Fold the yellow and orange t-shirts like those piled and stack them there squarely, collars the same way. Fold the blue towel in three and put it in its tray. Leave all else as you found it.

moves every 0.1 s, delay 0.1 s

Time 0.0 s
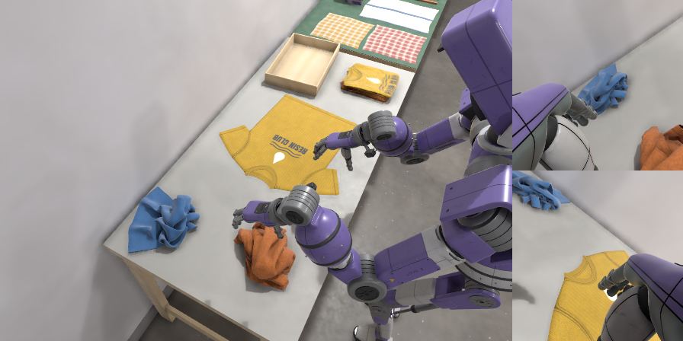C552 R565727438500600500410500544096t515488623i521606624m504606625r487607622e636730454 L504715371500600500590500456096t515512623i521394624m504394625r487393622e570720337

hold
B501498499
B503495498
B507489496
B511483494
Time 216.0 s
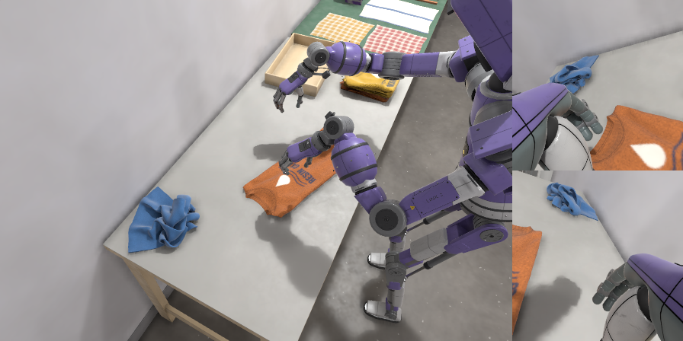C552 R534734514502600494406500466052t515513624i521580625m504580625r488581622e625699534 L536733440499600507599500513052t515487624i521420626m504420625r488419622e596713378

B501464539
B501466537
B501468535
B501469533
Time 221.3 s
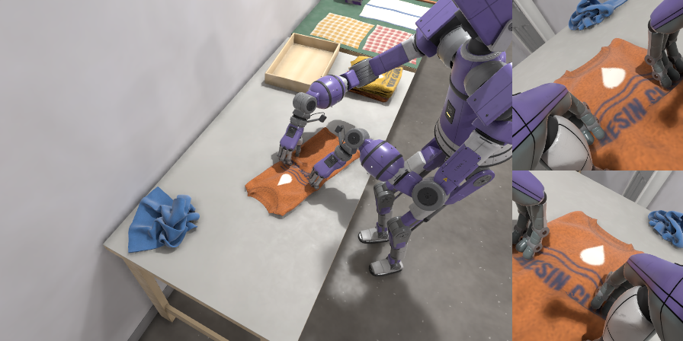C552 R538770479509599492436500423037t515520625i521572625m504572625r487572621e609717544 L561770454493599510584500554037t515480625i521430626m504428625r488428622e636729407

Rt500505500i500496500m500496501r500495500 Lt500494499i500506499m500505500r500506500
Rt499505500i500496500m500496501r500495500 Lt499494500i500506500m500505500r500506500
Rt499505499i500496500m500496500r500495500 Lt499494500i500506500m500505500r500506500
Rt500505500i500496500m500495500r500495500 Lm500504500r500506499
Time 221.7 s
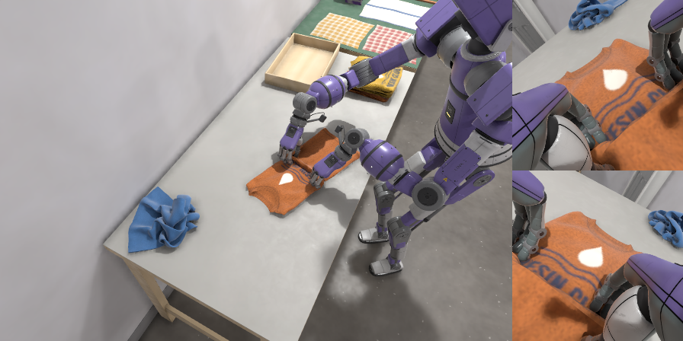C552 R538770479509599492436500423027t515525625i521567625m504566625r487566622e609717544 L561770454493599510584500554025t515474625i521437626m504434625r488435622e636729407

Rt500505500i500496500m500495500r500495500 Lt500493499i500506499m500504500r500506499
Rt500504500i500496500r500495500 Lt500493499i500506499m500504500r500506500
Rt500505500i500496500m500496500r500495500 Lt500493500i500505500m500504501r500505500
Rt500506500i500495500m500496500r500495500 Lt500495500i500504501m499504501r500505500
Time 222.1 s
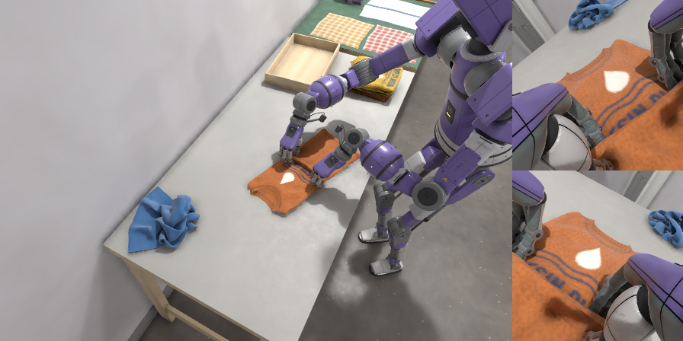C552 R538770479509599492436500423018t515529625i521562625m504561625r487560622e609717544 L561770454493599510584500554013t515469625i521443625m505439625r488442622e636729407

Rt500506500i500495500m500496500r500495500 Lt500494499i500505500m499504500r500506500
Rt500507499i500495500m500496500r500495500 Lt500492499i500507499m500505500r500506500
Rt500507499i500494500m500495500r500494500 Li500508498m500505500r500506499
Rt500507499i500494500m500495500r500494500 Lt499497499m500505500r500507499
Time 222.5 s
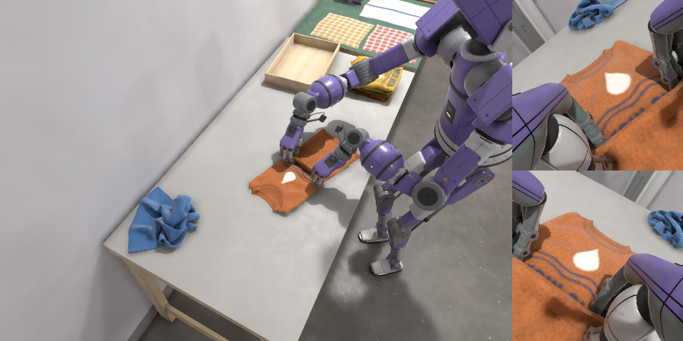C552 R538769479509599492436500423009t516534625i521558626m504557625r487554622e609717544 L561769454493599510584500554007t516467625i521447626m504444625r488447622e636728407

Rt499507499i500493499m500495500r500494500 Li499502499m500506500r500505499
Rt499502499i500492498m500494499 Lm500506500
R500503501i500492498m500494499 Lm500506500
Ri499497499m500494499 Lt501479493i499511496m501504497
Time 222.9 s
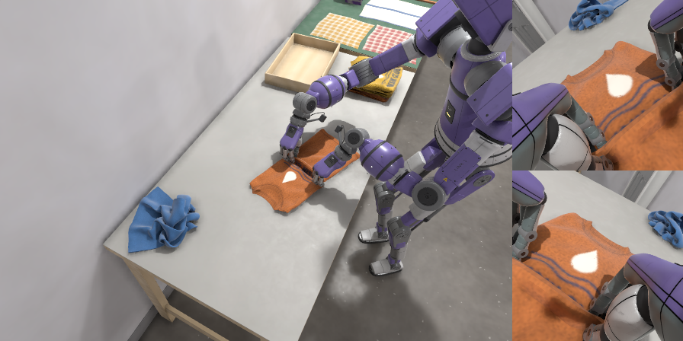C552 R538769479509599492436500423005t516533625i522553626m504553626r487548622e609717544 L560769454493599510584501554006t515468625i521448626m504448626r487452622e636728407

Rm500494500 Lt504463484i498520491m501508494
Rt501522493i498490496m501495497 Lt506452473i498527486m501512492
Rt504538483i498480490m501491494
Rt506548472i498472485m501488491
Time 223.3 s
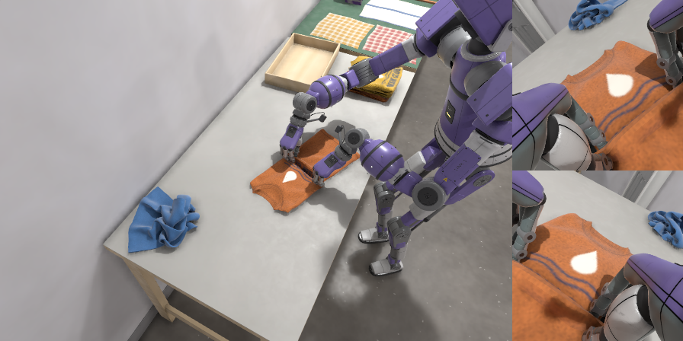C552 R538769479509599492436500423003t516533625i521552626m504551626r487547622e609717544 L561769454493599510584500554001t516465625i521448626m507449625r487453621e636729407

Rt506547473 Li497528485
hold
hold
Ri497472485m499486492 Lm496514493
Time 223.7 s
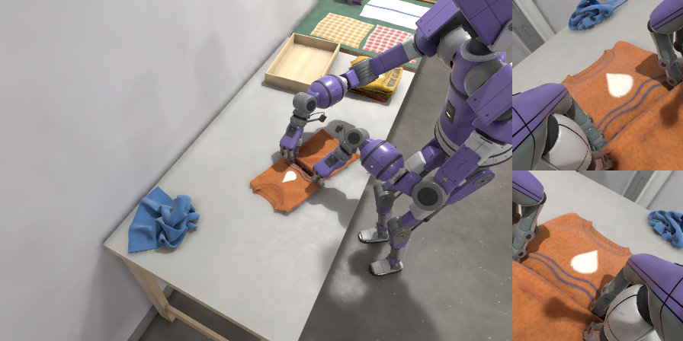C552 R538769479509599492436500423002t516535625i521552626m506552625r487548622e609717544 L561769454493599510584500554001t517464625i521449626m509448625r487453621e636728407

Lt505455473
Rm500485492
Rt506546473i497471484 L500503499500500500500
hold
